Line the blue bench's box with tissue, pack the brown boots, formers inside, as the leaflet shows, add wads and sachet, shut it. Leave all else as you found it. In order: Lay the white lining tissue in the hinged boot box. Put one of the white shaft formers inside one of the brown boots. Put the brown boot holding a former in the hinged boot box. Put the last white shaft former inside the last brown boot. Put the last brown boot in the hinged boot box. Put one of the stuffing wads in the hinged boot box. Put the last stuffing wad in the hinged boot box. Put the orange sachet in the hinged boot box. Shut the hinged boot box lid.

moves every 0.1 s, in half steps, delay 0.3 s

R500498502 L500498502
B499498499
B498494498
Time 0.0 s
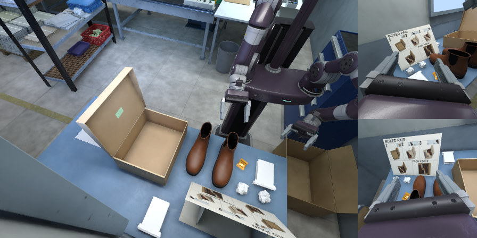C554 R564653355487550415401500515094e587561428 L639676341423507437442534574094e684609351

B496488496
L497498503 B494481493
B492475490
B490469488
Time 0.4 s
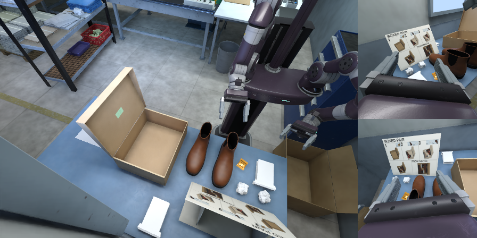C554 R563653356486551415401499516094e586561429 L638676341422507437443534575094e683609352

B488463486
B486457485
B485454483
B483449481
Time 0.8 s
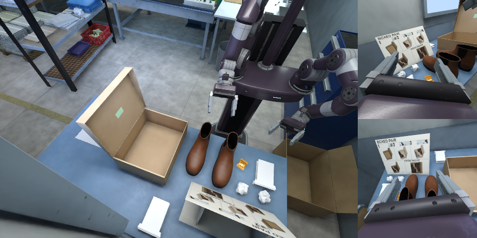C554 R547653367483551415402499520094e572561439 L621676349420507440446534577094e666609358

B482445479
B480441478
B479439477
B479435476
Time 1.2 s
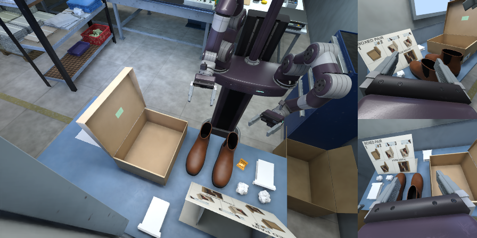C554 R523653385478551417403499525094e552561456 L596676363417507445450534580094e641609370

B478434475
B477432474
B477432474
B477432475
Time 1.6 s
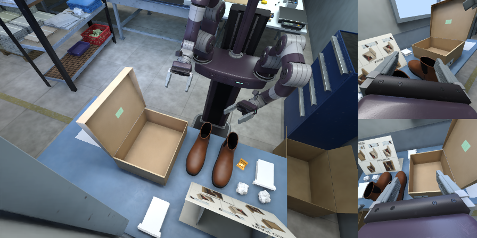C554 R494653410472550418405500532094e529561478 L565676383413507451456534583094e611609386

B477432475
B478434475
B478435475
B479437477
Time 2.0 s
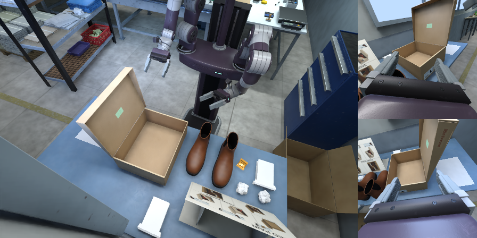C554 R468653435467550420408500538094e511561498 L538676403410507457462534586094e588609400

B480440478
B481444479
B482447480
B484451481
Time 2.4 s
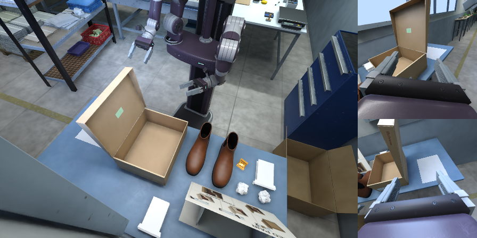C554 R440653468460550423411500546094e485561529 L507676430407507465469534589094e553609426

B485455483
B487461485
B489467488
B491472490
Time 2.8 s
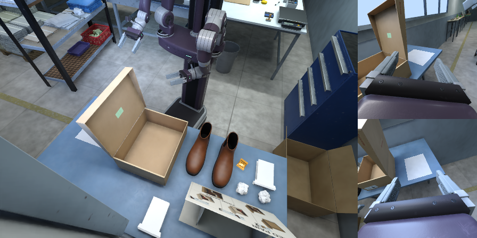C554 R423653492456550426414500551094e471561551 L487676450405507470474534590094e533609443

B493478492
B495484494
B497490496
hold
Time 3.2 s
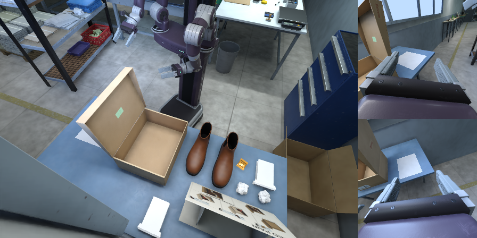C554 R414653505454550427416500554094e465561561 L477676461404507473477534591094e524609452

hold
hold
hold
hold
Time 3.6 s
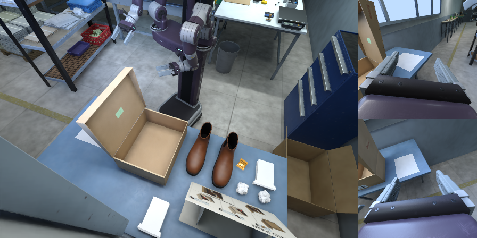C554 R411653509453550428416500554094e462561566 L473676465404507474478534591094e519609456

R499498504500500500485 L499498504500500500485
R500500502 L500500502498500500500
R498502498498500498500 L498502500495502497500
R494508490497502493500 L492510498482504490500
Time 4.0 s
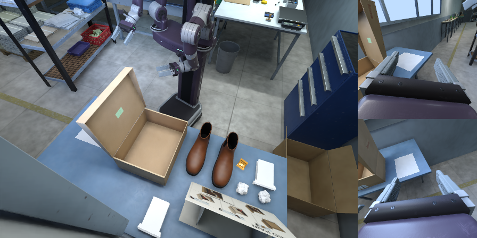C554 R411653508453550428416500554094e462561566 L474676464404507474478534591094e519609456

R489514485496502491500 L484518499469506485500
R486520480495504487500 L476526497459508481500
R482526478493504484500 L472530496452510475500
R482528478493504484500 L473530494451510473500
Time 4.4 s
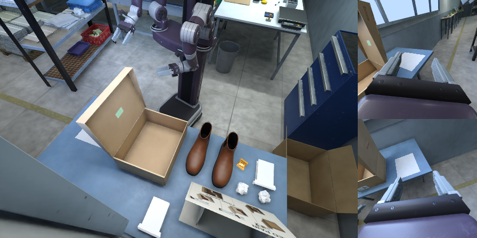C554 R410655506454551427417504555079e458562563 L472678464404510476483547587079e517609457

R484528480494506482500 L473528494450510475500
R486528480494506482500 L474526496450510475500
R486528479491506484500 L475526494449508472500
R488528481491506486500 L477526495451508473500
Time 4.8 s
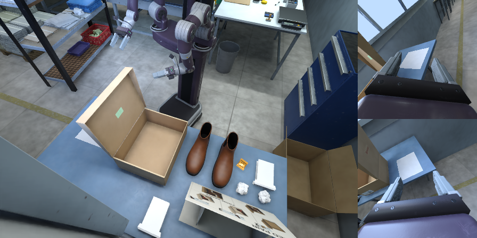C554 R406662501458553426420517558079e449566557 L465685462404519477500577564079e511609460

R489528483493506484500 L478524497451510473500
R490528481491506484500 L480524498451510473500
R491528484491506486500 L480524498451510473500
R491528484491506486500 L480524498451510471500
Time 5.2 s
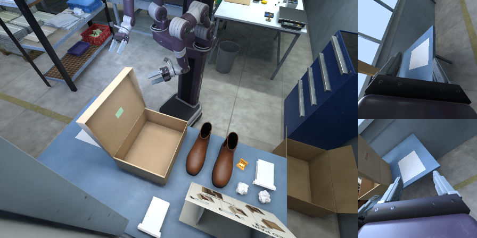C554 R403668497461554425425529560079e443570552 L460691461407528475519592534079e506608464

R491526484491508486500 L482524498453510471500
R493526486491508484500 L484524499454510469500
R495526487489508483500 L484524497452510469500
R495528487489508485500 L484522497451512471500
